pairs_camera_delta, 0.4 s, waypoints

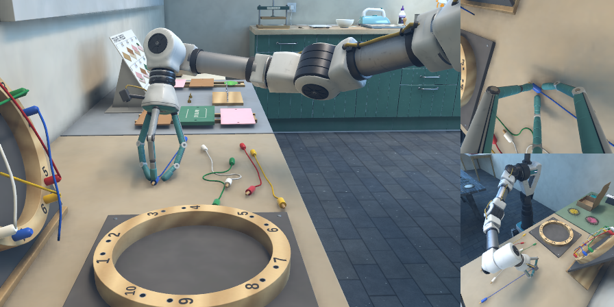R -164 48 1003, -5 99 -11, 11 11 99, 23, tips 0 -18 199, 16 9 200, -15 9 200. Base. Camera 1145, 0 -95 -32

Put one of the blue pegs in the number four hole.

position x=+0 y=+6 z=+2 rotation rx=+0.0 ry=+0.0 rz=+0.1 grip=+1 thumb thumb_x=+0 thumb_y=+0 thumb_z=+0 index index_x=+0 index_y=+0 index_z=+0 middle middle_x=+0 middle_y=+0 middle_z=+0 | base forward=+0 left=+0 turn_left=+0.0
